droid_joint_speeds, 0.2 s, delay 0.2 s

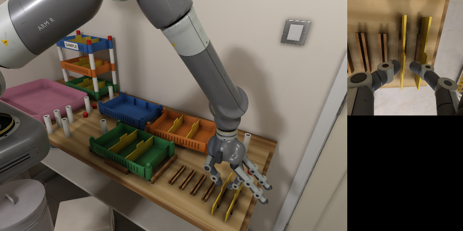R joints 49 51 5 93 -26 37 48, 469 -452 885, -1 -12 -99, 1 -99 12, 16, tips 0 -21 176, 30 124 157, 0 19 179, -30 125 157. Torso joints 856. Camera -60 -571 1422, 74 45 -50, 53 -85 3

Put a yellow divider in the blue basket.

[0.00, 0.00, 0.00, 0.00, 0.00, 0.00, 0.00, 0.89, 0.000, 0.000, 0.000, 0.000, 0.000, 0.000, 0.000, 0.000, 0.000, 0.000, 0.000, 0.000, 0.000]
